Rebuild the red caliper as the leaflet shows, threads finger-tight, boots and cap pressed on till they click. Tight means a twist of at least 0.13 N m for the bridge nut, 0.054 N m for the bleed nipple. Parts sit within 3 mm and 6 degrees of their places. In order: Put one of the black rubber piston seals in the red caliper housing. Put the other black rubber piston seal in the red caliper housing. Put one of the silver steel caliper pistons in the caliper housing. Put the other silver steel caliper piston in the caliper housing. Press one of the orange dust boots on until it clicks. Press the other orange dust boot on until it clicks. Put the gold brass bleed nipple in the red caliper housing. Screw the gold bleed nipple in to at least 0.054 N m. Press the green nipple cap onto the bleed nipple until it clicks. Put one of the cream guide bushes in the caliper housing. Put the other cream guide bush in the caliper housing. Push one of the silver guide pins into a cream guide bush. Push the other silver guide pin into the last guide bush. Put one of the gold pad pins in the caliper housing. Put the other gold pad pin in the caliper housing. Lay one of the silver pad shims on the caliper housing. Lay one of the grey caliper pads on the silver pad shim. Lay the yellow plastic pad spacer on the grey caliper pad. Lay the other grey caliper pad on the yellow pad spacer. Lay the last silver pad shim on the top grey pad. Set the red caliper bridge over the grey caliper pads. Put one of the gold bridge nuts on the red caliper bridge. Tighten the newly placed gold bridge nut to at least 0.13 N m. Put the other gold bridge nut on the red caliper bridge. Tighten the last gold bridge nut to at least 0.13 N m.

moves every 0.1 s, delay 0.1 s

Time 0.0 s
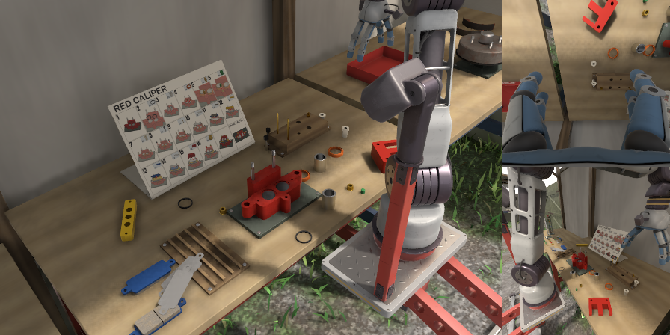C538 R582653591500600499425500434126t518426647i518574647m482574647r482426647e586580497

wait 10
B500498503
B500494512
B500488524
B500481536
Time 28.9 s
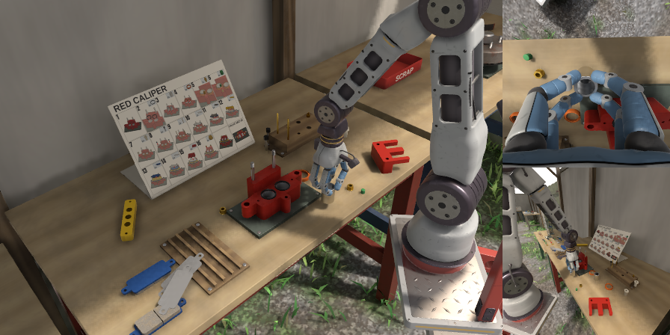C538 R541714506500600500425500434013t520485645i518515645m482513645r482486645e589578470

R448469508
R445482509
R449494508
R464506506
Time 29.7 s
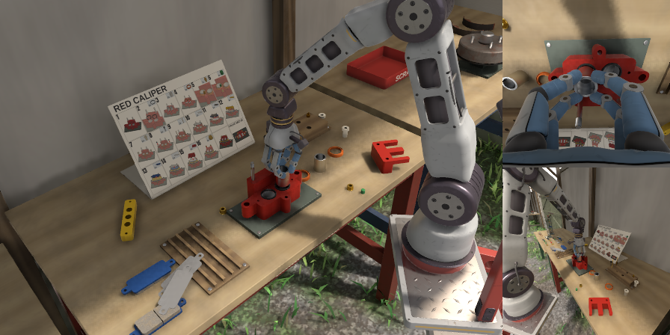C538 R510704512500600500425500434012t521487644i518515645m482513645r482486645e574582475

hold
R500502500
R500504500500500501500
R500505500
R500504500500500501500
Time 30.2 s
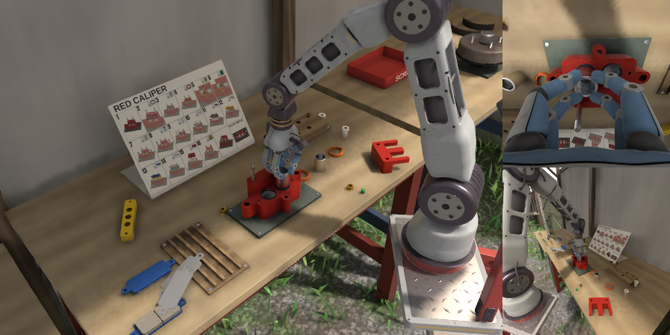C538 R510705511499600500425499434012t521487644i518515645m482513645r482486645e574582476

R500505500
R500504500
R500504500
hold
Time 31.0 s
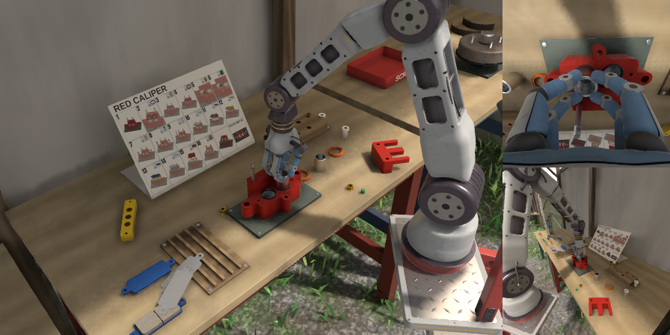C538 R510708511498600500425499434012t521487644i518515645m482513644r482486645e573583476

R501520501
R500517500
R500514500t498519490i500468482r500531482
Rt498513494i500476488m500478488r500523488
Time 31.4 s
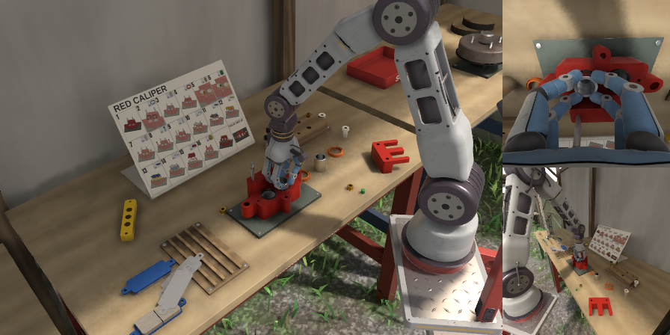C538 R510715512498600500425499434012t521487644i518515645m482513644r482486644e568584479

R501505501t498499500i500495498m500497498r500505498
Rt498489503i500508502m500511502r500491502
Rt498487503i500511502m500513502r500488502
Rt499486504i500511503m500513503r500487503
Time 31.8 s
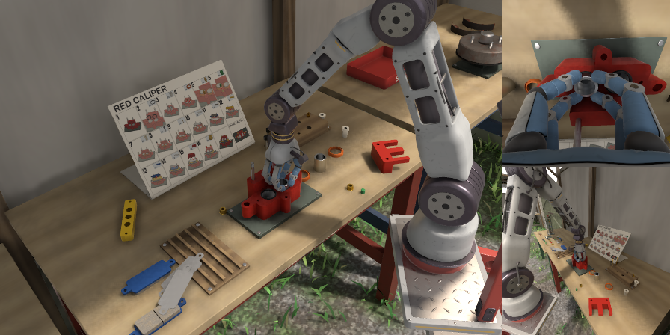C538 R510716512498600500425499434014t520486644i518516644m482515645r482485644e568585479

R500505500t498489502i500512503m500510502r500486503
Rt499490502i500513503m500503501r500492502
Rt499491502i500513503m500502500r500494501
Rt499492502i500506501
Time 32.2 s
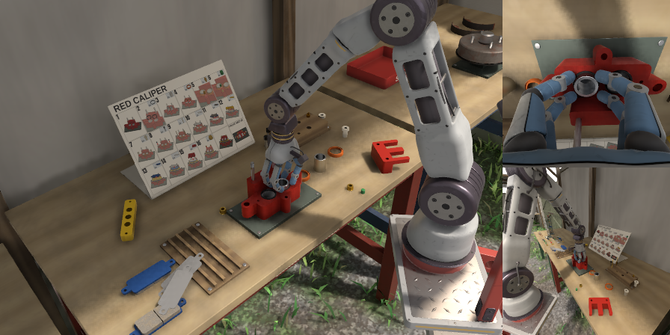C538 R510716512499600500425499434032t518476646i518524646m482525647r482476646e568585479

Rt500495502i500502501m500499500r500498501
Rt500503500i500492499m500492498r500507499
Rt500509498i500485496m500484495r500515496
R501504500t500511496i500481494m500482494r500518494
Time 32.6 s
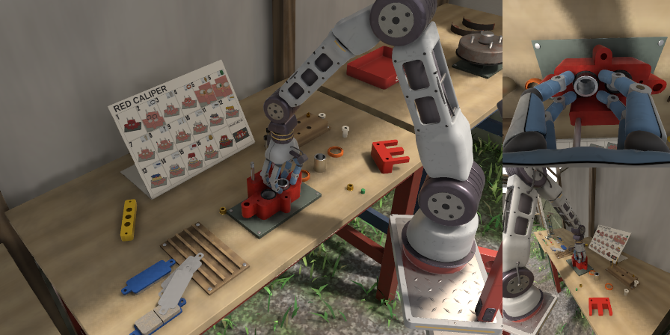C538 R510716512499600500425499434033t518475646i518524646m482522646r482477646e568585479

R500495499t500507498i500491497m500492497r500508497
R501482500t500498501i500499500m500502501r500498501
R501464501t500491502i500508501m500514503r500489502
R503452504t500490502i500512502m500515503r500487503
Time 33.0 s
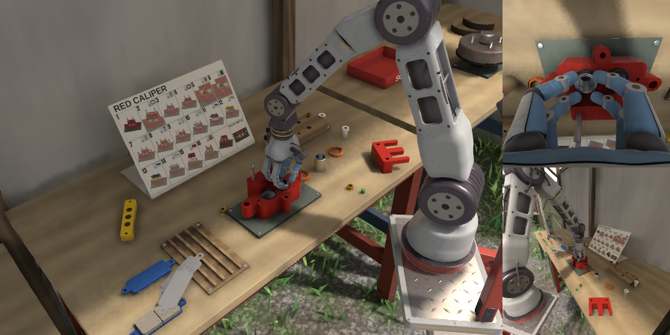C538 R510711512499600500425499434021t518480645i518517644m482516644r482483644e570584478

R512451514m500511502
R521458526i500505501
R530475538500500499500
R536493545
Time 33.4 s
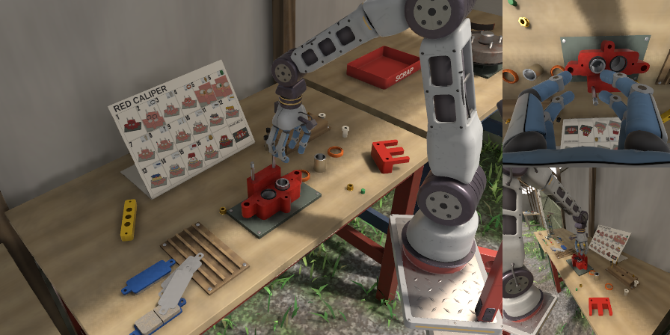C538 R517692519498600500425498434041t518471646i518529646m482529647r482472647e583579473

R538504548
R538510547501500499500
R535522544
R530533538
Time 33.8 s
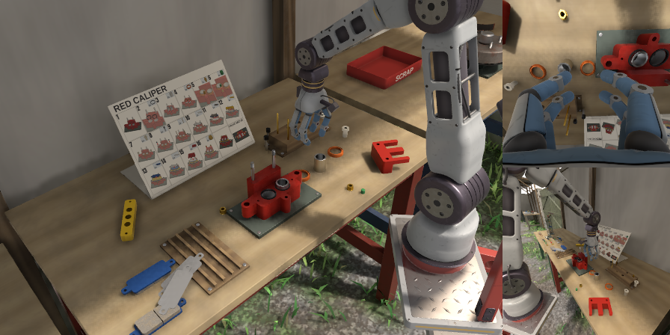C538 R534694539499600500425499434042t518471646i518529647m482529647r482471647e587579478

R520543526
R511545513501501499500
R504538505
R501525502
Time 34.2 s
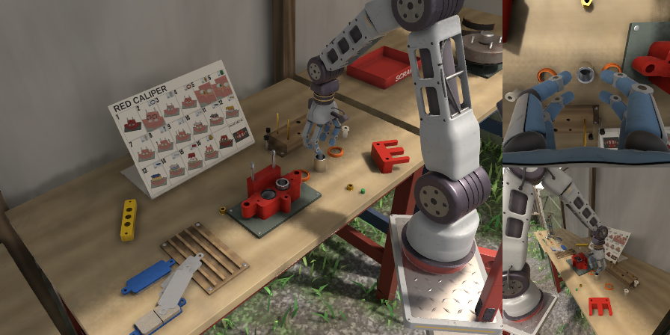C538 R542711548500600500424500435042t518471646i518529647m482529647r482471647e582583490

R500513500
hold
hold
hold
R499506500
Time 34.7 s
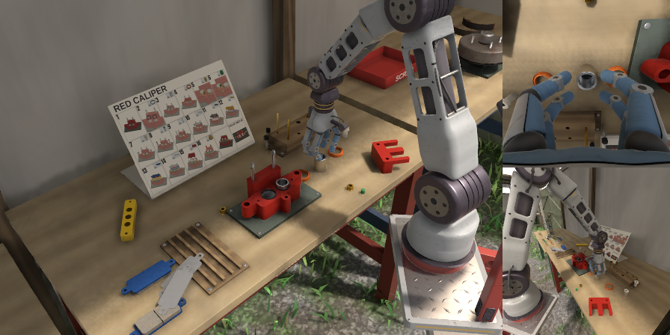C538 R542716548500600500424500435042t518471646i518529647m482529647r482471647e580585494

R499512500
R499514500
R500510500
R500506500
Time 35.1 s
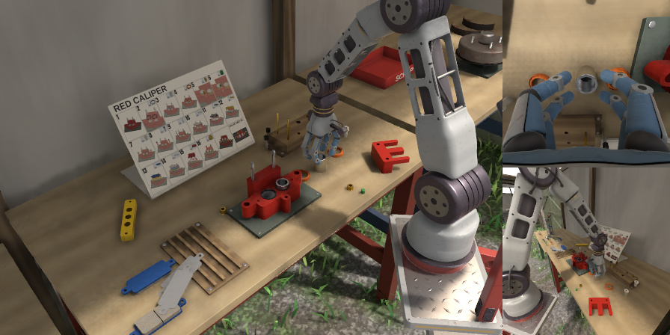C538 R542720548500600500424500435042t518471646i518529647m482529647r482471647e578587496

hold
hold
Rt500501500i500498500m500498500r500502500
Rt500505500i500495500m500495500r500506500
Rt500508500i500491500m500492500r500509500
